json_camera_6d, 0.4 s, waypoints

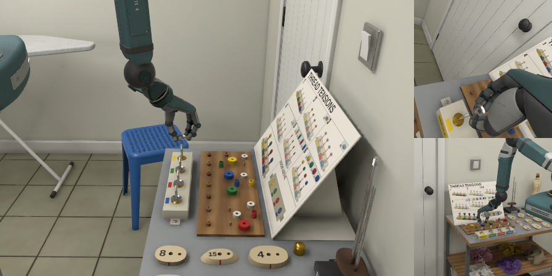R -72 -6 1112, 0 89 46, 87 -23 44, 19, tips 15 30 124, 22 65 126, 4 64 125. Camera 615, 0 -89 -46
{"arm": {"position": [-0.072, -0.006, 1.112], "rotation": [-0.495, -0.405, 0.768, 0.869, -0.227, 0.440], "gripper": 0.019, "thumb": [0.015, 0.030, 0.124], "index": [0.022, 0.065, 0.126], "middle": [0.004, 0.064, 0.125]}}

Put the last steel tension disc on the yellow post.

{"arm": {"position": [-0.075, 0.009, 1.124], "rotation": [-0.503, -0.403, 0.765, 0.864, -0.230, 0.447], "gripper": 0.004, "thumb": [0.016, 0.037, 0.123], "index": [0.021, 0.061, 0.125], "middle": [0.004, 0.062, 0.124]}}
